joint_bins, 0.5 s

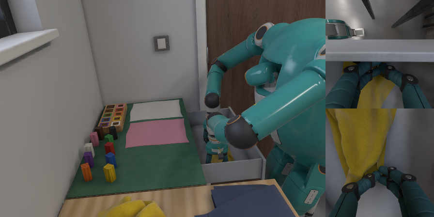R joints 41 54 -70 118 48 -78 78, 291 -195 699, 1 -1 -100, 100 -7 1, 0, tips 0 -7 146, 12 6 147, -12 3 147. L joints 69 25 -91 98 -119 72 89, 313 8 699, -2 0 -100, 100 -6 -2, 0, tips 0 6 145, 12 -5 147, -12 -4 147. Torso joints 483. Base. Camera 522 912 1415, 0 -91 -41, -99 5 -10

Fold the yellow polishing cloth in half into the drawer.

129 130 130 132 131 125 129 1 128 128 128 128 128 128 128 128 128 130 129 130 131 130 130 129 0 128 128 128 128 128 128 128 128 128 128 128 128 128
